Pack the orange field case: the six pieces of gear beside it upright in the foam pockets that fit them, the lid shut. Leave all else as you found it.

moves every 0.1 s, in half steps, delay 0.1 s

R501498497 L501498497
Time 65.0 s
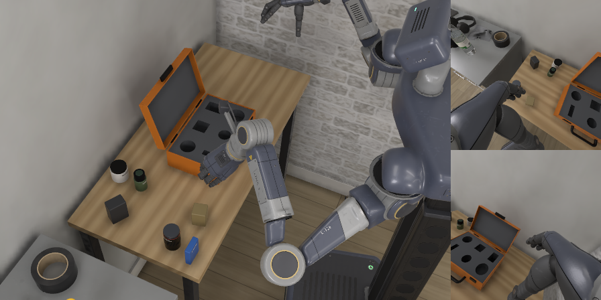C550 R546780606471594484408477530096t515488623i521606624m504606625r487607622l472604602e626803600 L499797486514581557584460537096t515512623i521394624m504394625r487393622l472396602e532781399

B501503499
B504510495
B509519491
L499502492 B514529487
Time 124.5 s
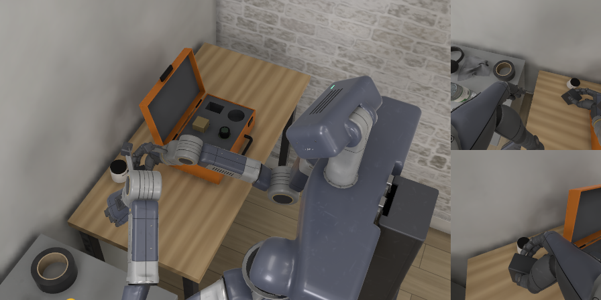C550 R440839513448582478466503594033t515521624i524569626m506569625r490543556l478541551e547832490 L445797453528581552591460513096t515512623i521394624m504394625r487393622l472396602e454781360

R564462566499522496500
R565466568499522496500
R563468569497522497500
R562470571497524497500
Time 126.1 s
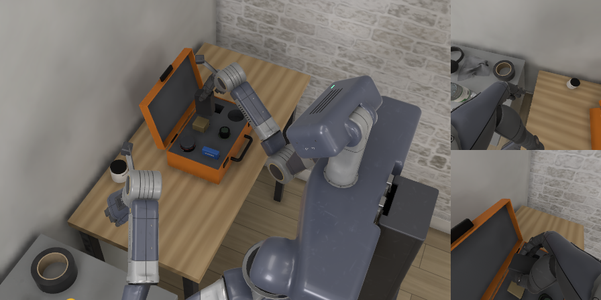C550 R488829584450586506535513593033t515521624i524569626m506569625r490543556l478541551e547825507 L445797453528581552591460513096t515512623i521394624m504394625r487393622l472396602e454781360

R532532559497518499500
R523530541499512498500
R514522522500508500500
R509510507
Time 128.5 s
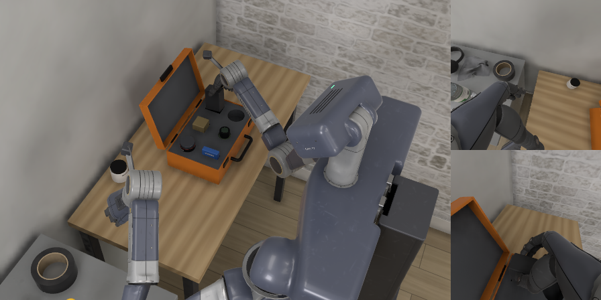C550 R494840598452587511545514588033t515521624i524569626m506569625r490543556l478541551e548824509 L445797453528581551591460513096t515512623i521394624m504394625r487393622l472396602e454781360

R500504500506500500500
R501506496510500503500
R504506492510500503500
R506506492510500503500
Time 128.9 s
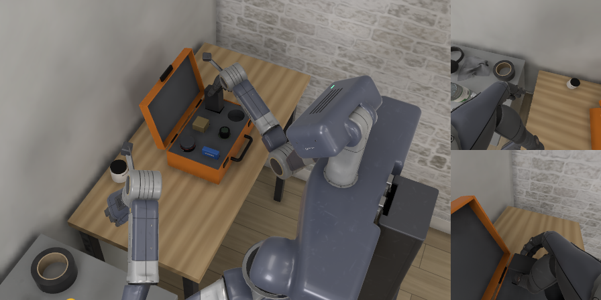C550 R494842598451586515545510589033t515521624i524569626m506569625r490543556l478541551e549826506 L445797453528581552591460513096t515512623i521394624m504394625r487393622l472396602e454781360

R504506492510498503500
R503508490510498503500
R505508490510500503500
R505506490509500501500
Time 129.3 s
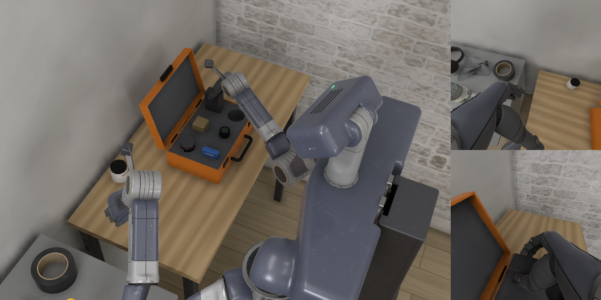C550 R494844596449584520544505590033t515521624i524569626m506569625r490543556l478541551e552829502 L445797453528581551591460513096t515512623i521394624m504394625r487393622l472396602e454781360

R503504490509500501500
R503506490507500502500
R504508492505500502500
R502508495504498501500
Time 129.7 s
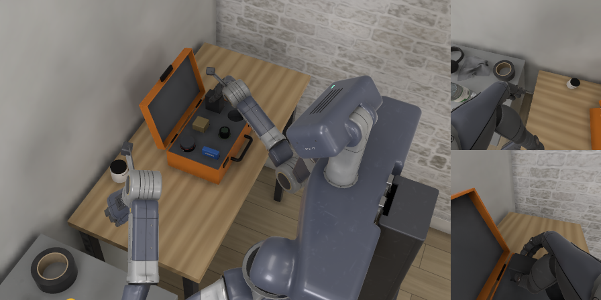C550 R495845595448582525544500590033t515521624i524569626m506569625r490543556l478541551e555831498 L445797453528581551591460513096t515512623i521394624m504394625r487393622l472396602e454781360

R501508496
R501508497
R501508497
R504508499
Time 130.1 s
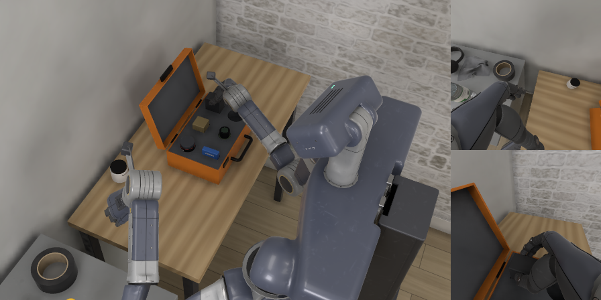C550 R495848594448582526543499590033t515521624i524569626m506569625r490543556l478541551e555832497 L445797453528581551591460513096t515512623i521394624m504394625r487393622l472396602e454781360

R502508499
R502506499
R501506497
R501506497
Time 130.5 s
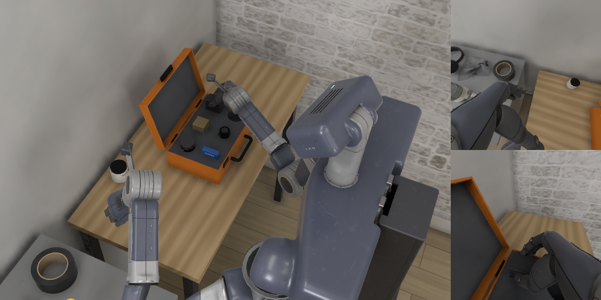C550 R495850595448582526543499590033t515521624i524569626m506569625r490543556l478541551e555832497 L445797453528581552591460513096t515512623i521394624m504394625r487393622l472396602e454781360

R501506497
R501506497
R502508499
R504508499
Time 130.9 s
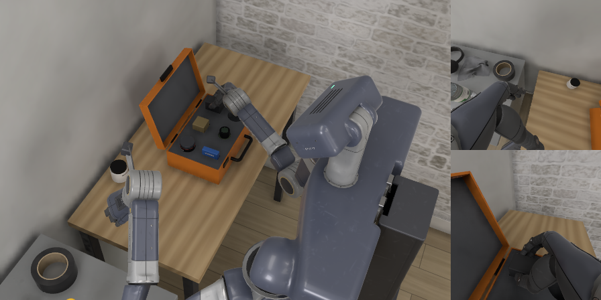C550 R494852594448582526543499590033t515521624i524569626m506569625r490543556l478541551e556832496 L445797453528581552591460513096t515512623i521394624m504394625r487393622l472396602e454781360

R503508497
R501506497
R501502497t501519496i499489497m500492498
hold
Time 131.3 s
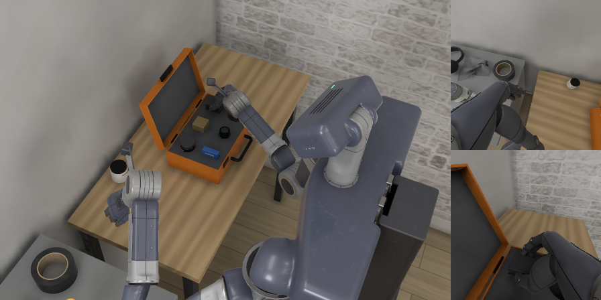C550 R495854594448582526543499590033t515521624i524569626m506569625r490543556l478541551e556833496 L445797453528581552591460513096t515512623i521394624m504394625r487393622l472396602e454781360

hold
R502498499
Rt502516497i499492498m499493498
R502496499t501506499i499497499m500497499
R501492497t500499500i500501500m500501500
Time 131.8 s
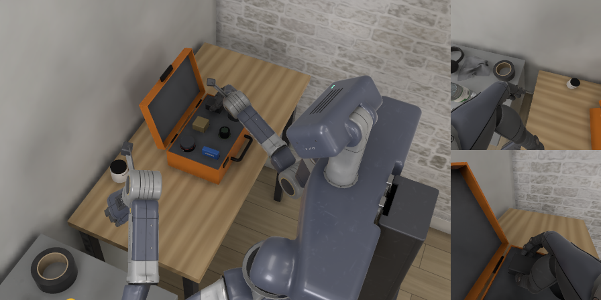C550 R495854594448582526543499590033t514521624i524569625m506569626r490543556l478541551e556833496 L445797453528581552591460513096t515512623i521394624m504394625r487393622l472396602e454781360

R501482497t500498500i500502500m500502500
R501474497t500497500i500503500m500503500
R501462497t500496500i500504500m500504500
R501452496t500490500i500512500m500512500r500499502l501498502e497494516
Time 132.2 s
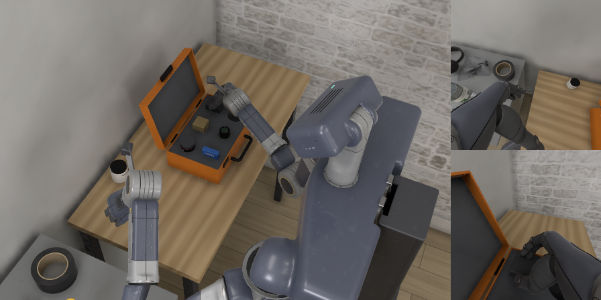C550 R495850594448582526543499590039t514518624i524571625m507572626r490543556l478541551e555832497 L445797453528581552591460513096t515512623i521394624m504394625r487393622l472396602e454781360

R487452471500498500500t501483500i500519500m500519500r500498506l500498505
R475460441500494500500t501483500i500520500m500519500r500498504l500499504
R463472420500490500500t501489500r500497504l500501504
R458480411500488500500t500496500r500498504l501500504
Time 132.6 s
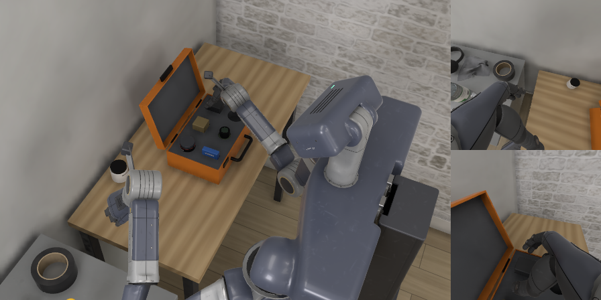C550 R490841586447581525540499591077t515500624i524593626m507592626r490541560l478540555e555833495 L445797453528581551591460513096t515512623i521394624m504394625r487393622l472396602e454781360

R456488407500486500500l501499504
R456492407498488501500
R457494409498488501500r500500502
R455496410500486500500r500501501
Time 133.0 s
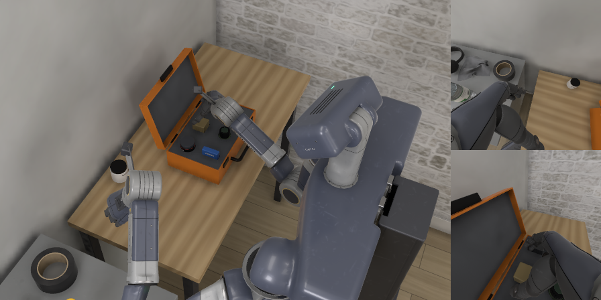C550 R480838565445581519532499595082t515498624i524595626m507595626r490539564l479539559e556835489 L445797453528581552591460513096t515512623i521394624m504394625r487393622l472396602e454781360

R453498411500488500500r500501501
R451500409498488501500r500501501
R447502413500486500500
R445504418500486500500
